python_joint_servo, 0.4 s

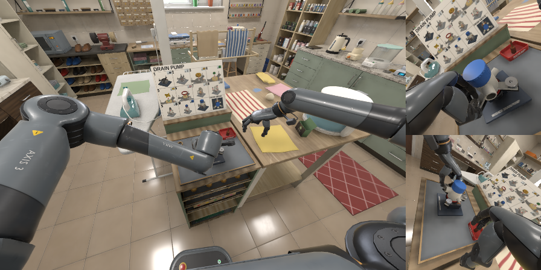R joints 57 88 -63 104 117 -48 -39, 570 -308 165, 1 1 -100, 55 84 1, 70, tips 16 3 124, 27 90 125, 6 90 125, -13 40 67. L joints 91 32 -103 113 49 -80 126, 513 -50 104, 0 0 -100, -97 -26 0, 20, tips 17 -28 124, 25 -63 124, 6 -64 124, -14 -43 57. Torso joints 703. Base. Head -6 46. Camera 130 -9 619, 70 -8 -71, -11 -99 0
right.servo_j([0.991, 1.540, -1.095, 1.812, 2.038, -0.833, -0.677])
right.gripper.move(0.070)
right.move_thumb(0.016, 0.003, 0.124)
right.move_index(0.027, 0.090, 0.125)
right.move_middle(0.006, 0.090, 0.125)
right.move_ring(-0.013, 0.040, 0.067)
left.servo_j([1.590, 0.555, -1.803, 1.964, 0.857, -1.394, 2.203])
left.gripper.move(0.020)
left.move_thumb(0.017, -0.028, 0.124)
left.move_index(0.025, -0.063, 0.124)
left.move_middle(0.006, -0.064, 0.124)
left.move_ring(-0.014, -0.043, 0.057)
torso.move(0.703)
base.move(0.000, 0.000, 0.000)
head.move(-0.111, 0.794)

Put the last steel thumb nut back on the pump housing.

right.move_thumb(0.017, 0.004, 0.124)
right.move_index(0.028, 0.090, 0.125)
left.servo_j([1.592, 0.554, -1.803, 1.961, 0.860, -1.395, 2.199])
left.gripper.move(0.028)
left.move_thumb(0.018, -0.024, 0.123)
left.move_index(0.025, -0.069, 0.124)
left.move_middle(0.006, -0.068, 0.124)
head.move(-0.113, 0.794)
